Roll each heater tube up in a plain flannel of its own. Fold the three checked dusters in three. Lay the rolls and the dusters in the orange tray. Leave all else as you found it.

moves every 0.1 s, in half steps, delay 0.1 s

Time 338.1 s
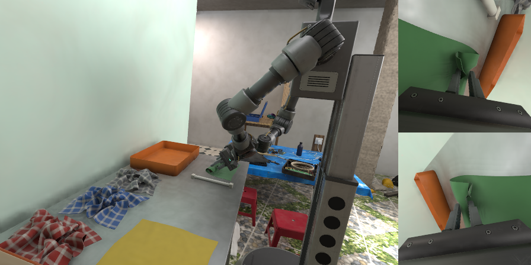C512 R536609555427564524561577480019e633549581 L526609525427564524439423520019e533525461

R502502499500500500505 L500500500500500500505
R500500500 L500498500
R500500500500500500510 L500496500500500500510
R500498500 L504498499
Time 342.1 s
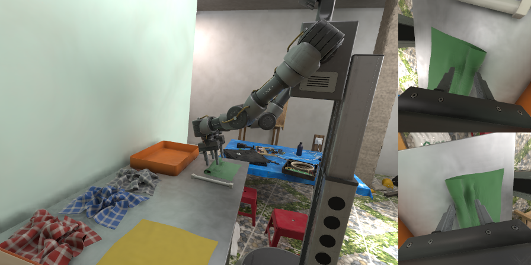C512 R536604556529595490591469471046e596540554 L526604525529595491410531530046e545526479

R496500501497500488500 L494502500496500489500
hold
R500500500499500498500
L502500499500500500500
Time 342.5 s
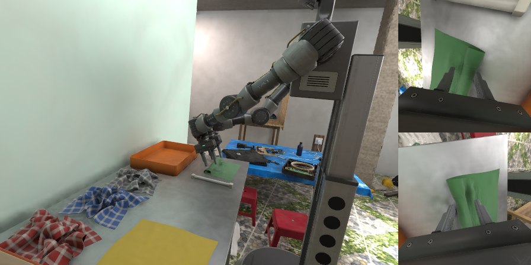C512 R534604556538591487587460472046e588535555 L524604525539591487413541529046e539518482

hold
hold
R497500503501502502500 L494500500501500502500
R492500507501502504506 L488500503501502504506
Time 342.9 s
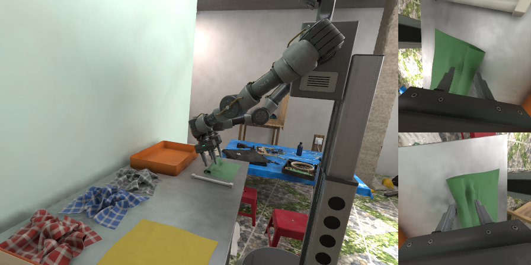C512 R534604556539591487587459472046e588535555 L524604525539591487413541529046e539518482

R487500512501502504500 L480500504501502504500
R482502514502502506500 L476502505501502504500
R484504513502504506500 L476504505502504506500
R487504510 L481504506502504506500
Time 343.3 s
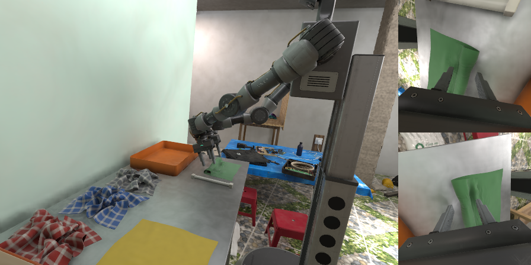C512 R532604558536593488588462470052e587534556 L521604526536592488413538530052e538517483

R493504505501502502500 L492506501
R500506500 L500508500
R506514498 L504512499
R506516498 L506514498
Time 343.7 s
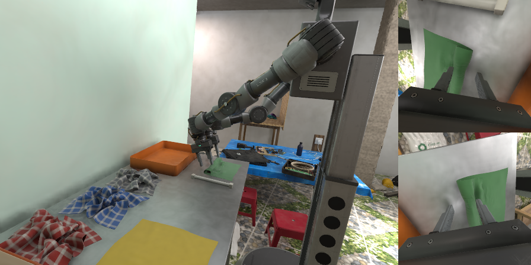C512 R530606559534593488588464468052e586534556 L518606526534593488412536532052e537516483

R506516498 L506516498
R506514498 L506514500
R506510498 L506510500
R504506499500500500497 L506506498500500500497
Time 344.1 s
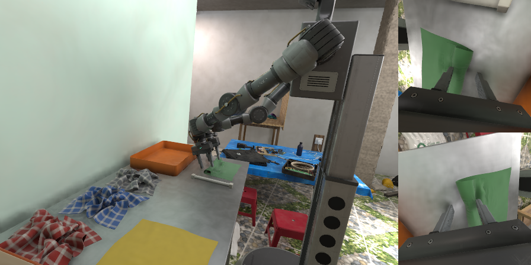C512 R531609559534593488588464468052e586534556 L519609526534593488412536532052e538517484

R504504499 L504504499
R506506498 L502504499
R506506500500500500497 L502504499500500500497
L504506499
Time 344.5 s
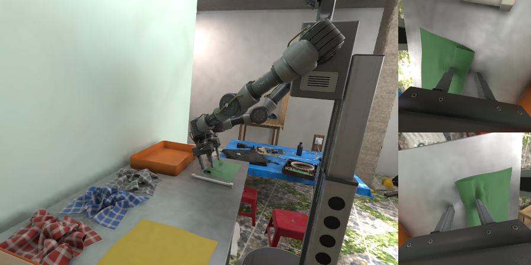C512 R532610559533594488588465468046e587534556 L520610526534593488412536532046e539517483

R506506500499500498497 L506506498500500500497
R508508499
R506508498499500498497 L506506498499500498497
L507506497
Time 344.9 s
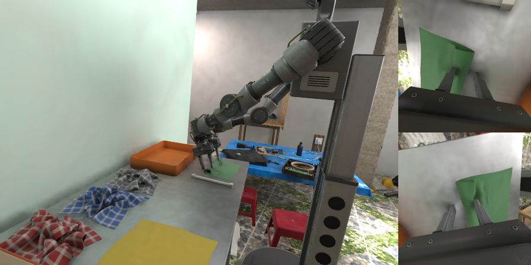C512 R532610559533594488588465468040e587535556 L520610526533594488412535532039e539518483

R506506498499500498497 L506504498499500498497
hold
R506506498499500498497 L504504499499500498497
hold
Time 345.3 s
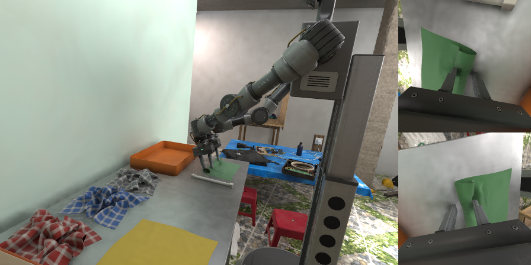C512 R533610559533594488588465468034e588535556 L521611526533594488412535532033e539518483

R504504499499500498497 L504502499499500498497
hold
R502504499499500498497 L502502499500500500497
hold
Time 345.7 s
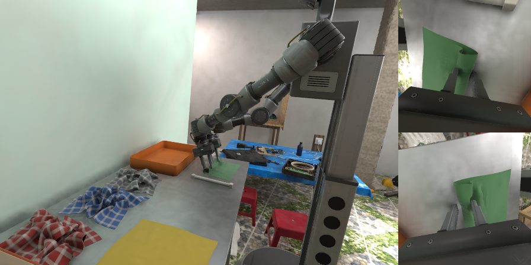C512 R533610558533594488588465468031e588535556 L521611526533593488412536532030e539518483

R502502499500500500497 L502500499500500500497
hold
R500502500 L500500500
hold
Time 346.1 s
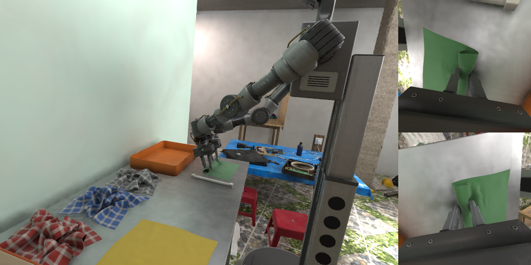C512 R533611558533594488588465468025e588535556 L521611525533594488412535532024e540519483

hold
hold
R500502500500500500497 L498500501500500500497
hold
hold
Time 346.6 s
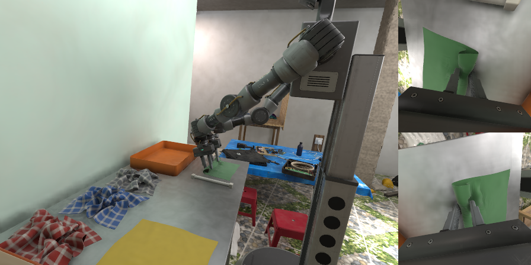C512 R533611558533594488588465468025e588535556 L521611525533594488412535532021e539518483

R500502500499500498497 L500500500500500500497
hold
R500500500500500500497 L500500500500500500497
hold
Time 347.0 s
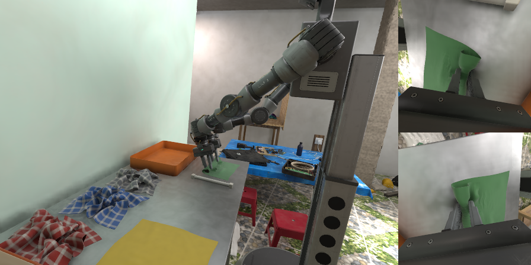C512 R533611558534593488588464468019e588535556 L521611525533594488412535532019e539518483

hold
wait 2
R500500500504500509500 L500500500504500509500
R502498499508500520500 L502498499508500520500
R506498498510500530500 L505498496511498528500
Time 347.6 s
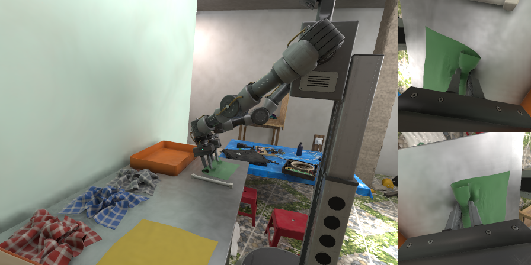C512 R533611559529595489589469468019e593538555 L521611526529595489411531533019e542524479

R506498498512500536500 L505496496512498534500
R506496500513500533500 L506496498512500534500
R506498500513500532500 L504498499511500532500
R502500499511500532500 L502498499512500530500
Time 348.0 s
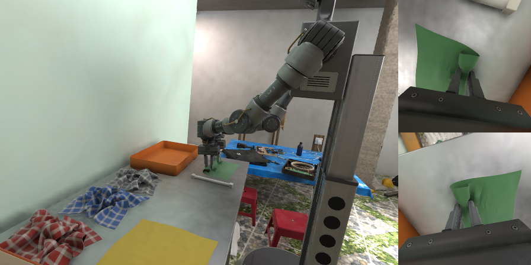C512 R534610558506600498594494466019e609546555 L522610525505600498406506534019e552537466

R502500499510500530500 L502498499512500530500
R504498499510500530500 L502498499513498532500
R504498499513500532500e560516510 L504498499513498532500
R504500499513500532500 L504498499512500530500
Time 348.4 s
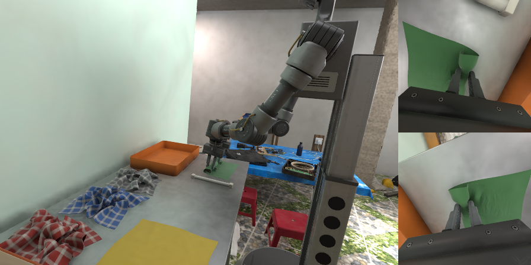C512 R535610558483598506593518467019e622550557 L523610525483598506408482533019e554542452

R504500499510500530500 L502498499510500530500
R504500499510500530500 L503498501510500530500
R504500499510500530500 L504500500512500530500
R504500499510500530500 L504500500512500530500
